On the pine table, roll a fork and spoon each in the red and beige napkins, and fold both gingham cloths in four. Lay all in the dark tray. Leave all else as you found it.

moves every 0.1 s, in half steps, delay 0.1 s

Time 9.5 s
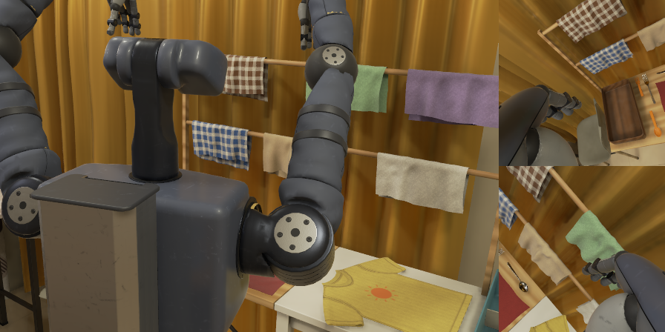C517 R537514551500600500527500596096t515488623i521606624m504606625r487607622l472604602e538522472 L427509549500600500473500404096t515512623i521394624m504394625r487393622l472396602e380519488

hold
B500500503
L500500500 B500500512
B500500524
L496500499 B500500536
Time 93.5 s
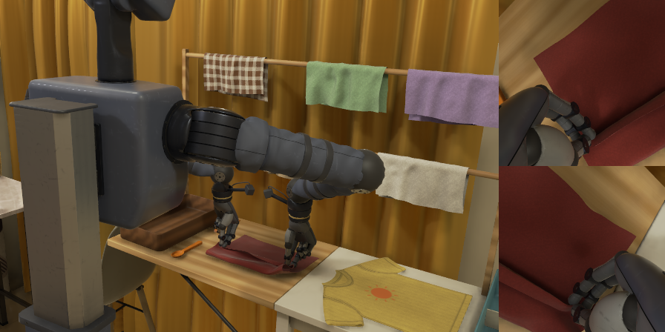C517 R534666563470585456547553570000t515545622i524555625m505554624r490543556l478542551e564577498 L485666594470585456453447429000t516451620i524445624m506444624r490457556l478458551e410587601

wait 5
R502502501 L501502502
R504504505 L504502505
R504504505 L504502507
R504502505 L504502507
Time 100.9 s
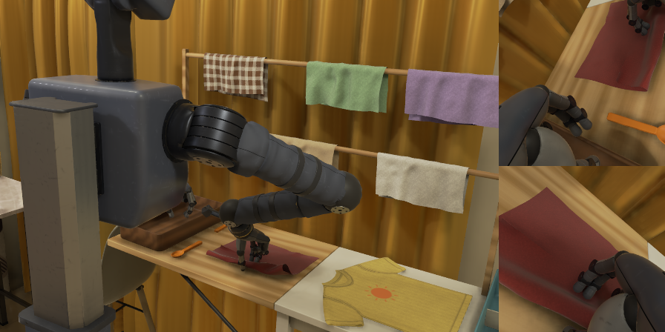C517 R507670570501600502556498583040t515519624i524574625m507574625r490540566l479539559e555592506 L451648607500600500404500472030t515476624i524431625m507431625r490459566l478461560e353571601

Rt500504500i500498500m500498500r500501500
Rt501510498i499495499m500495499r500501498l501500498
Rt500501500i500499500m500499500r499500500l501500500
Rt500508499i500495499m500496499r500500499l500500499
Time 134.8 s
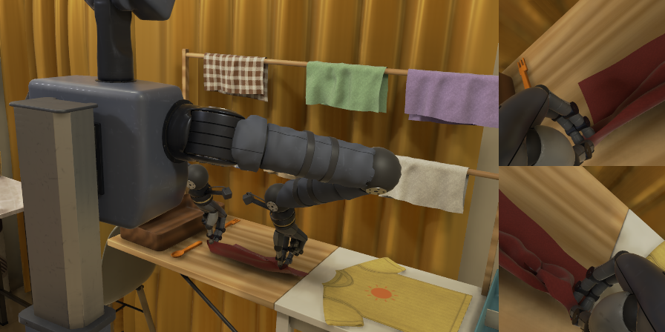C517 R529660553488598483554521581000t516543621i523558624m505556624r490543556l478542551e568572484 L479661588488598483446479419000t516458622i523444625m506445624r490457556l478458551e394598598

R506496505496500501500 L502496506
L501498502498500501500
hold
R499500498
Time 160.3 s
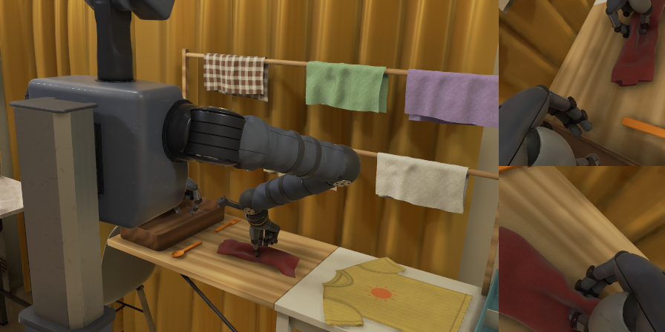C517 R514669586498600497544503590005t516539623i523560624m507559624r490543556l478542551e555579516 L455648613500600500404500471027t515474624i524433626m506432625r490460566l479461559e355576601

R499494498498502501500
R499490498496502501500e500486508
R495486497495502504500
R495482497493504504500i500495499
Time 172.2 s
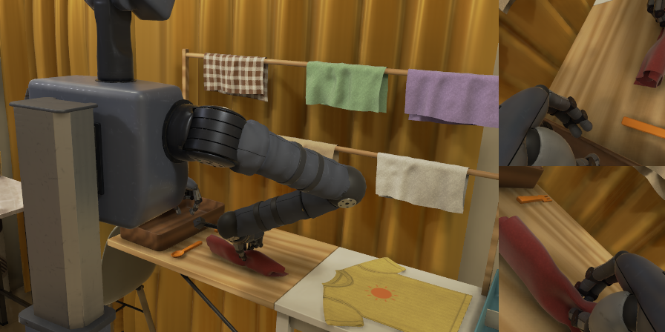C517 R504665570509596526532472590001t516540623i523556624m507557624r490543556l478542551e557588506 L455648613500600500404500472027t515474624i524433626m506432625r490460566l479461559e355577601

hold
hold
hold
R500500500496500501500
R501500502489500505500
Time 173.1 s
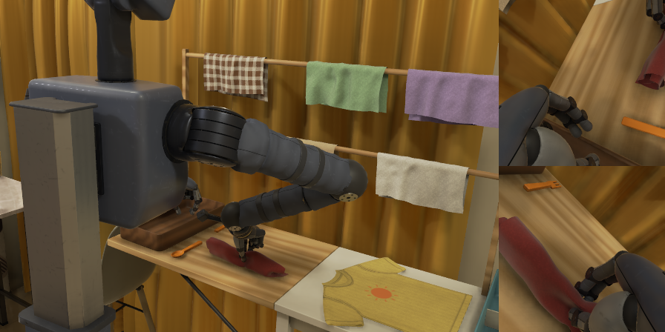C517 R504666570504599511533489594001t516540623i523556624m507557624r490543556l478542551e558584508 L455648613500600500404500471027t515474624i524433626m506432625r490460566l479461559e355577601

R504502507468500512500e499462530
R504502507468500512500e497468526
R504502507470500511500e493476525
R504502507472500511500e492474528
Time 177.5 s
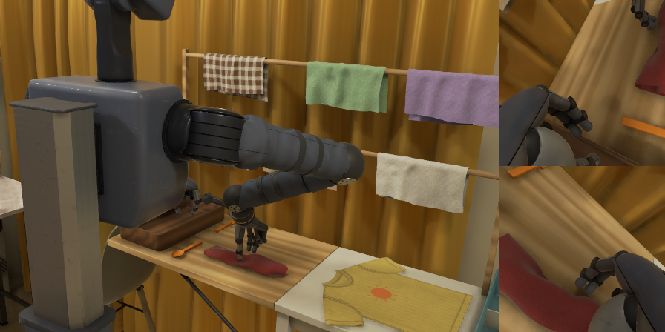C517 R504661571498600497547503588056t515511624i524582625m506582625r490540566l479539560e557577514 L455648613500600500404500472027t515474624i524433626m506432625r490460566l479461559e355577601

R499484498505506496500
R500490500
hold
R500498500
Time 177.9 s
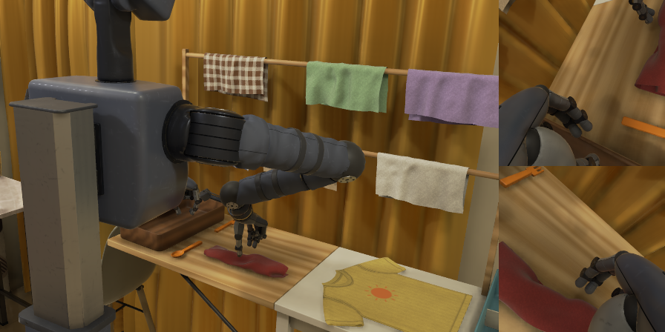C517 R504658571500600500549500587056t515511624i524582625m506582625r490540566l479539560e557576515 L455648613500600500404500471027t515474624i524433626m506432625r490460566l479461559e355577601

hold
hold
R505498496t500505500i500496500m500496500 L503500497t500504500i500495500m500496500
R512496492500498500500t500513500i500488500m500488500 L508500491500496500500t500513500i500487500m500487500
R521492487500494500500i500488500m500488500 L514500485500492500500t500513500i500487500m500487500
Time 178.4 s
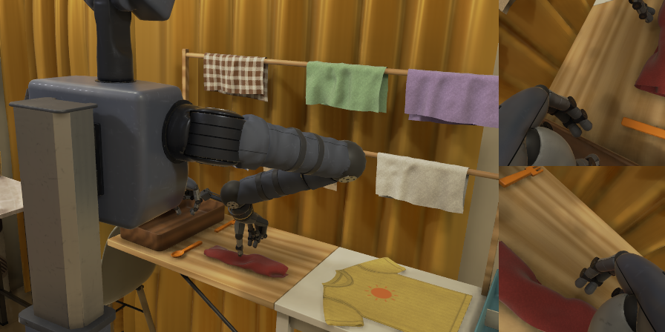C517 R505658571500600500549500587052t515513624i524580625m506580625r490540566l479539560e558576514 L456648613500600500404500471030t515476624i524431626m506430625r490460566l479461559e356577601

R530488483500490500500t500503500i500499500m500499500 L520500482500488500500
R539484476500488500500t501508499i500497500m500497499r500500498l500500498 L524502476500484500500
R546482473500488500500t500499500i501500500m500499500r500499500l500499500e530466441 L529502472500482500500
R552482472500486500500t501505499i500495499m500494499r500500499l500500499e528460435 L533502469500480500500
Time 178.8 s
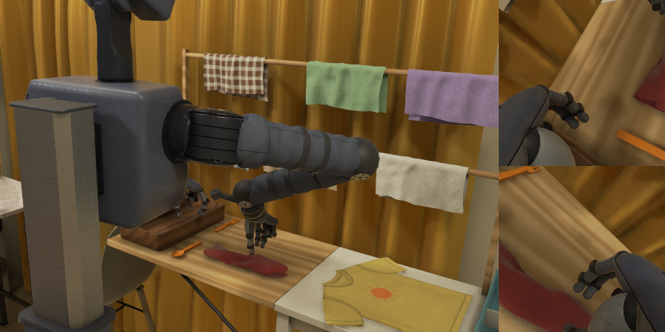C517 R512655566500600500542500591034t515524624i524573625m506573625r490540565l479539559e562572506 L461648608500600500408500461053t515487624i524419626m506419625r490460566l479461559e359580602

R551482470500484500500t500500501i500498500m500498500r500500501l500500501e526466425 L536502466500480500500
R553482469500484500500t500504500i499498500e521468423 L538502466501478502500
R553484469500484500500t500499501e516476416 L538502466502478501500
R548486473500486500500e511484419 L536502466502480499500
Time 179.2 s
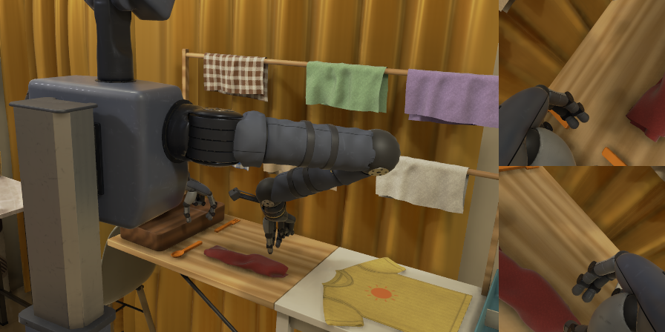C517 R524651560500600500531500595028t515526624i524569625m506569625r490540566l478539560e568564490 L469649601500600500415499447054t515487624i524419626m506419625r490460566l479461559e367587602

R546488473500486500500e505488425 L534502469500482500500
R545490476500486500500e501490429 L536504468500482500500e553522496
R544492478500486500500e497494434 L540506467500480500500e558526493
R546494478500486500500 L543510464500480500500e563530487
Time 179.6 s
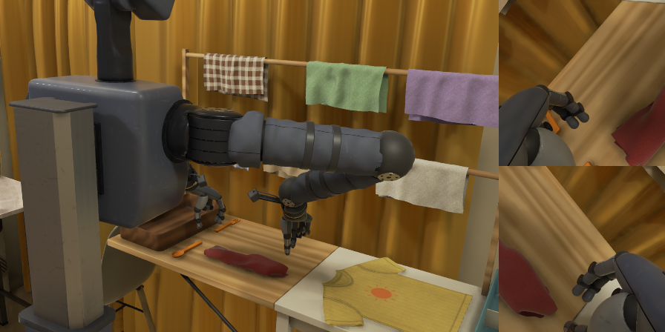C517 R534648554500600500521500598030t515524625i523569625m506569625r490540566l478539560e569561473 L477649594500600500424500435054t515487624i524419626m506419625r490460566l479461559e378593601

R549494475500484500500 L547512461500480500500e568532484
R551492476500484500500e491492444 L550512458500478500500e575532477
R551494476500484500500e490498447 L550516458500478500500e577532471
R549496475498482501500e489496455 L550516458502480499500e574528467
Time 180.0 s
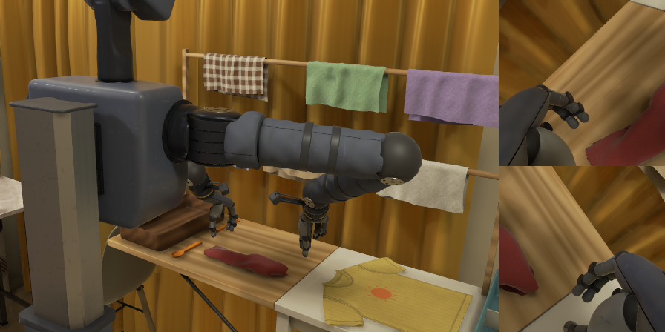C517 R545647549500600500509500600030t515524625i523569625m506569625r490540566l478539560e568559460 L487652585500600499436500423054t515487624i524419626m506419625r490460566l479461559e394600597

R547494477500484500500 L550516458502480501500
R542494481500486500500 L547514461500480500500
R538496482500486500500 L542512466500482500500
R533496486500486500500 L535512471500486500500
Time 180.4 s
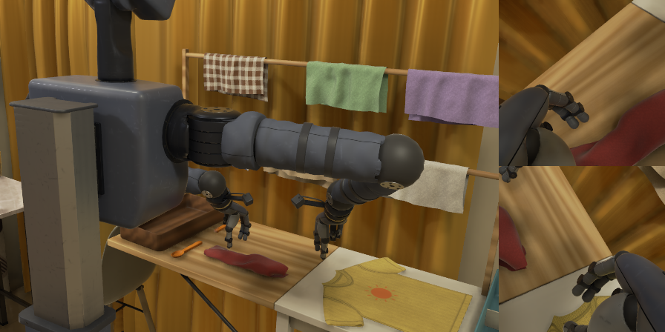C517 R555646544500600500497500600030t515524625i523569625m506569625r490540566l478539560e566558452 L498655576500600500449500414054t515487624i524419626m506419625r490460566l479461559e409606589

R528496489500490500500 L530510474500488500500
R518498490500492500500 L522508483500492500500
R511498495 L514504490500496500500
R506498498499498498500 L505502494
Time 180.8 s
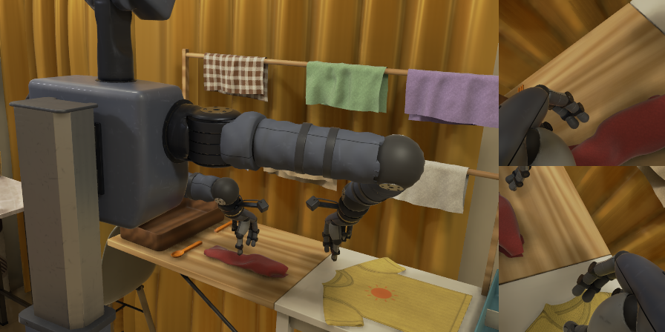C517 R561645542499600501490499599030t515524625i523569625m506569625r490540566l478539560e565558449 L504657571500600500456499410054t515487624i524419626m506419625r490460566l479461559e419609583

L500502500500498500500
R498500501
hold
hold
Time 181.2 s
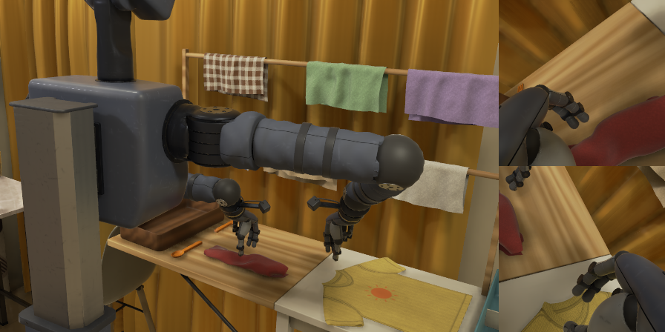C517 R561645542500600500489500599030t515524625i523569625m506569625r490540566l478539560e565558449 L505658571500600500457499410054t515487624i524419626m506419625r490460566l479461559e420609582

L500502500
L498506501e499496504
L496512501
L495518504
L494522502
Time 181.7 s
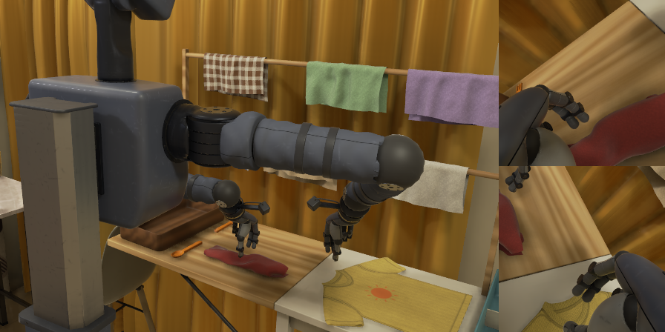C517 R561645542500600500489500599030t515524625i523569625m506569625r490540566l478539560e565558449 L504659571500600500457499410054t515487624i524419626m506419625r490460566l479461559e419609582

L494524502
L495524504
L495524504
L494522502
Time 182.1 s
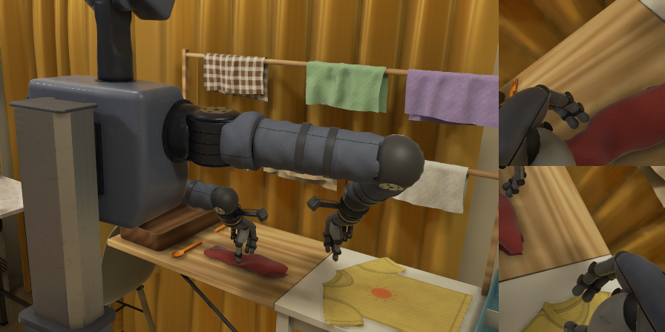C517 R561645542500600500489500599030t515524625i523569625m506569625r490540566l478539560e565558449 L503664572499600500457499410054t515487624i524419626m506419625r490460566l479461559e418611581

L494520502
L496514501
L498508501
hold
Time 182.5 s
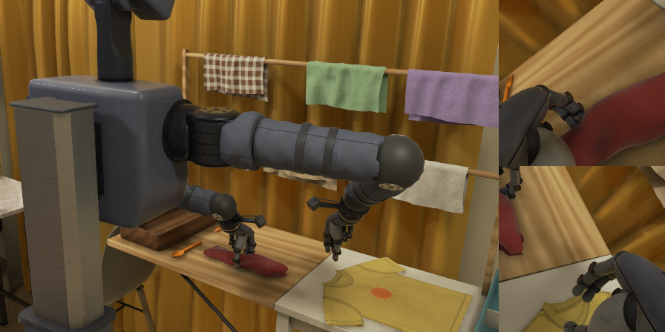C517 R561645542500600500489500599030t515524625i523569625m506569625r490540566l478539560e565558449 L502669572499600500457499410054t515487624i524419626m506419625r490460566l479461559e417612580

hold
L500500500
hold
Lt500495500i500504500m500504500
Lm500505500
Lt500498500i500501500m500501500
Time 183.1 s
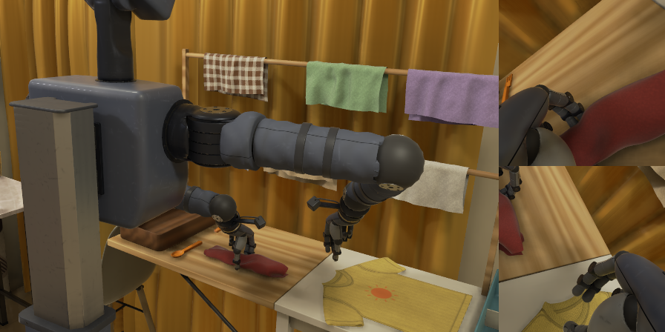C517 R561645542500600500489500599030t515524625i523569625m506569625r490540566l478539560e565558449 L502669572500600500457499410050t515485624i524421626m506420625r490460566l479461559e416612580

Lt500494500i500503500m500502500r500500499
Lt500498500i500504500m500503500r501500500
Lt500496500i500505500m500505500
Lt500497500i500505500m500505500r500500501
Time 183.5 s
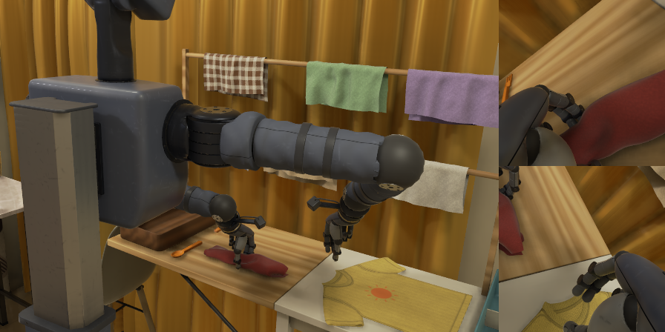C517 R561645542500600500489500599030t515524625i523569625m506569625r490540566l478539560e565558449 L502669572500600500457499410042t515481624i524425626m506424625r490460566l479461559e416612580

Lt500499500i500501500m500501500
Lt500492499i500504499m500503499r499500499l500500499
Lt501485497i499508498m500506498r500500497l500500497
Lt501484496i499509498m500508498
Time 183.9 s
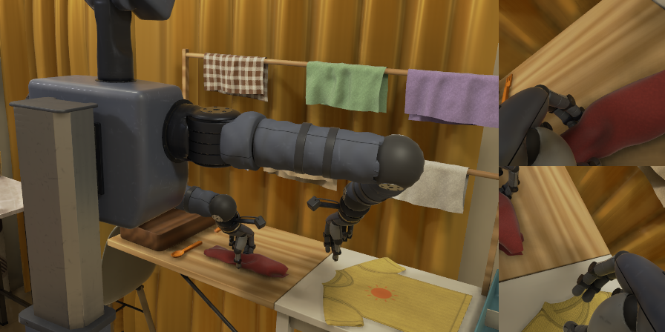C517 R561645542500600500489500599030t515524625i523569625m506569625r490540566l478539560e565558449 L502669572500600500457499410033t515476624i524429625m506428625r490460566l479461559e416612580

Lt501487497i499507499m500507499r500500497
Lt500492498i500505499m500505499r500500497l501499498
Li500505499m500504499l501499498
Lt500494499i500505499m500504499r500500497l501499498
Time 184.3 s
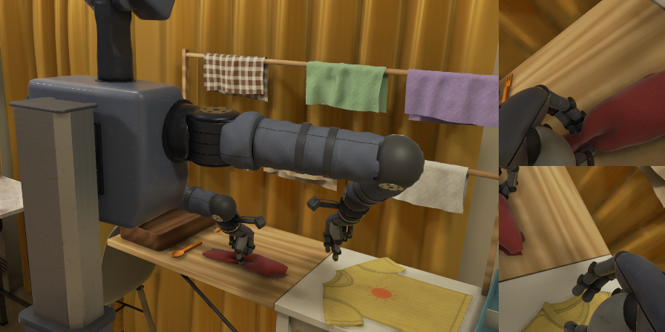C517 R561645542500600500489500599030t515524625i523569625m506569625r490540566l478539560e565558449 L502669572500600500457499410013t516463621i523436624m506435623r490460562l479460556e416612580

Li499505500m500505500r500500497l500500498
Lt501493498i499505499l500500498
Lt501492498i499506499m500505499r500499497l500500498
Li500507498m500506498l500499498
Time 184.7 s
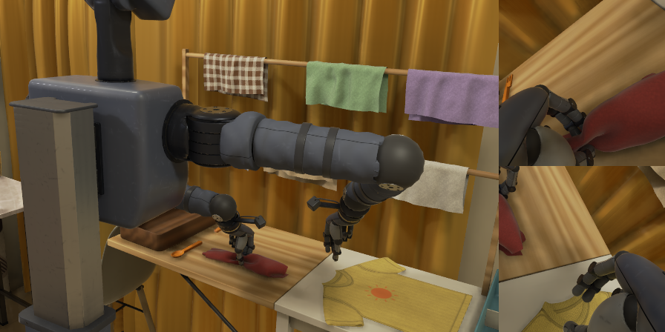C517 R561645542500600500489500599030t515524625i523569625m506569625r490540566l478539560e565558449 L502669572500600500457500410011t516463622i523438624m506437624r490460559l479460553e417612580

Lt501491498
Lr500499499
Lt501490497i499506499l500499499
Lt501489497i499506499m499505499r499499499
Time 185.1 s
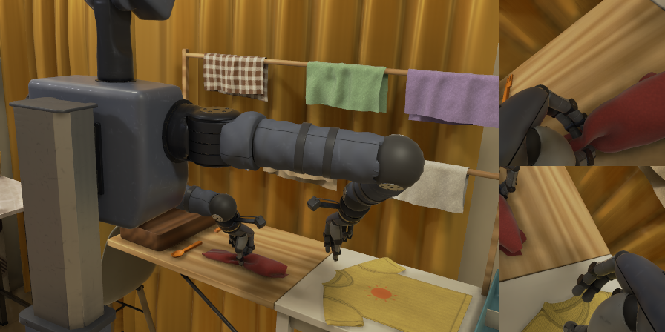C517 R561645542500600500489500599030t515524625i523569625m506569625r490540566l478539560e565558449 L502669572500600500457500410010t516464623i524440624m506439624r490459557l478459551e417612580

Lr499499499
Lt501489496i499507498m500506498r499498499
L498504501t501488496
L498502501i499507498m500506498r500499500
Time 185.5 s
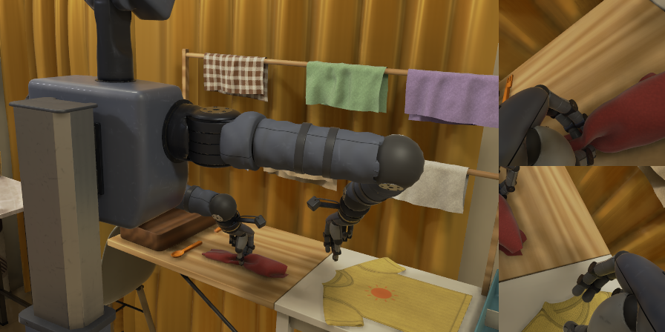C517 R561645542500600500489500599030t515524625i523569625m506569625r490540566l478539560e565558449 L502669572500600500457500410009t516464623i523440625m506439624r490457556l478458551e417612580

L498500501500500500500i499507498
L499496502
L499490502t501489496i499506498m500505498
L498484501
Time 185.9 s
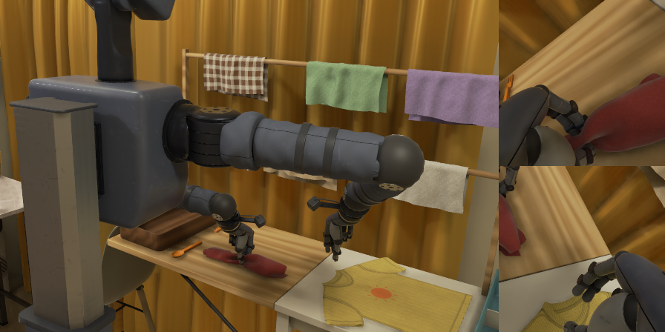C517 R561645542500600500489500599030t515524625i523569625m506569625r490540566l478539560e565558449 L502668572500600500457500410006t516462623i523442624m506441624r490457556l478458551e416612580

L498482501t501489496m500505498e503490510
L499480502
L499478502i499506498
L499476502502502499500m499504499
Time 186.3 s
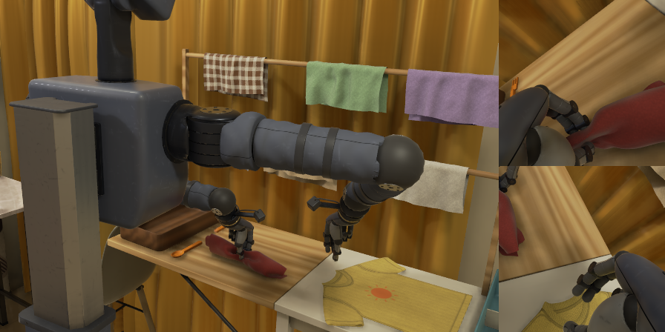C517 R561645542500600500489500599030t515524625i523569625m506569625r490540566l478539560e565558449 L502664573500600500457500410003t516460622i523443624m506443623r490457556l478458551e416611582

L495474506t501490497
L492470509504504499500
L489466514505508496500i499507498
L490464516507510496500t501489496m500505498
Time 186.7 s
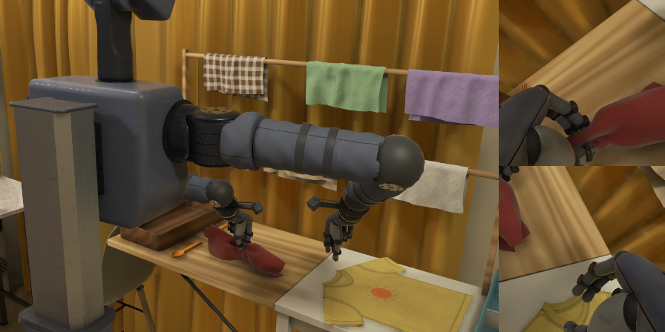C517 R561645542500600500489500599030t515524625i523569625m506569625r490540566l478539560e565558449 L501658574501600502454502411002t516460623i523443624m506443623r490457556l478458551e415609584

L488464516507510496500
L489470512505508496500i499507498e485482521
L493480511503506497500
L495488506
